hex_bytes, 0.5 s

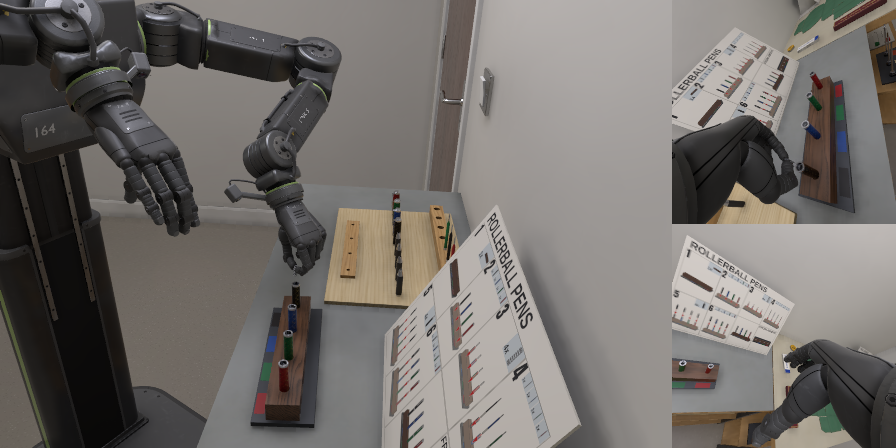R -188 267 542, 0 100 0, 81 0 -58, 81, tips 13 -10 103, 18 89 104, 3 90 105, -11 90 102, -24 88 86. L -54 506 789, 0 100 1, -62 -1 78, 0, tips 15 -30 90, 16 -45 92, 5 -38 54, -9 -36 48, -18 -34 44. Base. Camera 616, 1 46 89, 100 -2 0

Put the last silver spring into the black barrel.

8008008008008008000008008008008008008008008008008008008008008008007F580480E800800800FFF800800800800800800800800800800800800800800800800800800
